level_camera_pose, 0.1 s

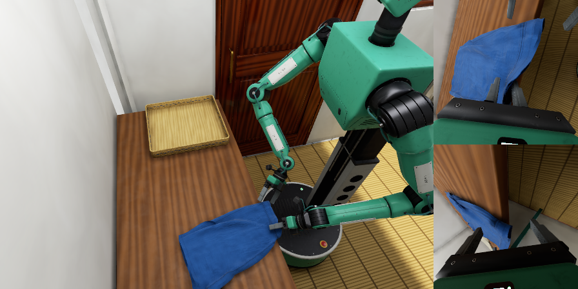R 255 1127 638, -45 67 -60, 67 69 28, 105. L 267 1111 491, -73 67 11, 67 69 27, 25. Base. Camera 1944, 1 75 67, 100 -1 0
R564782410455567440567569528105 L567778373427567511567569527025 B500500500

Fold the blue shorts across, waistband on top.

R564782409 L566779373427567511567569527000
